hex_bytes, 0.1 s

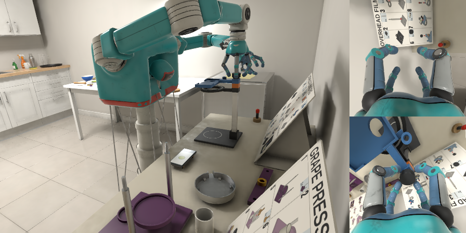R 238 145 867, 1 100 0, 96 0 -29, 42, tips 0 -28 123, 28 0 124, 0 28 124, -28 0 123. L 404 168 1114, 41 59 -69, -89 43 -15, 56, tips 0 34 123, 35 0 123, 0 -35 123, -35 0 123. Base. Camera 441, -2 34 94, 100 6 0

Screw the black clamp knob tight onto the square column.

8008008008028016AFE278007ED7F28038007EE8008037EE7FD8007EE8008008008008008008EB800800800800800800800800800800800800800800800
